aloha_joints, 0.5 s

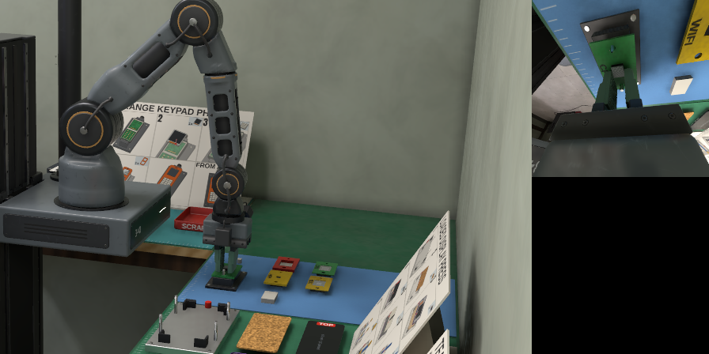R joints -6 36 136 0 8 -83, 353 33 43, 0 0 -100, 100 -1 0, 16. Torso joints 567. Base. Camera 739 -1734 692, -17 96 -24, 98 19 5
[-0.112, 0.635, 2.374, 0.004, 0.133, -1.453, 0.17, 0.567, 0.000, 0.000, 0.000]

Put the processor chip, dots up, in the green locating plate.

[-0.109, 0.647, 2.370, 0.003, 0.125, -1.453, 0.16, 0.567, 0.000, 0.000, 0.000]
